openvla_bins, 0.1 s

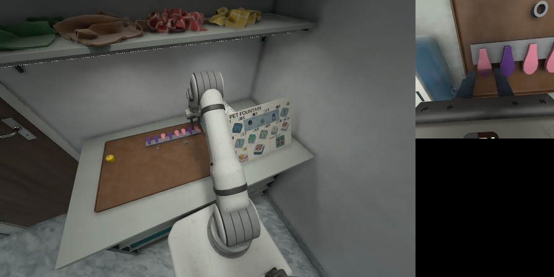R -82 -96 970, 0 68 73, -94 25 -23, 35. Base. Camera 707, 0 -67 -74

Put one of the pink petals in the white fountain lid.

128 131 130 128 128 128 82 128 128 128
